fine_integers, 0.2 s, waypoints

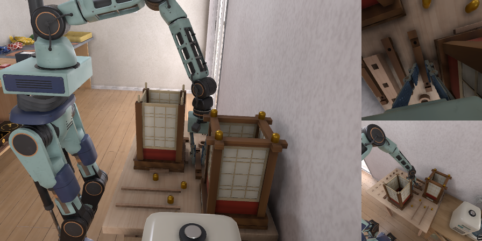R 549 -69 25, 0 0 -100, -100 1 0, 21. Base. Camera 473 -1001 601, 0 91 -41, 100 2 4
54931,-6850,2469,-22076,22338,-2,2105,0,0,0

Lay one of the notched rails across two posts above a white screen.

54932,-6850,3869,-22076,22339,-3,899,-9,-4,1
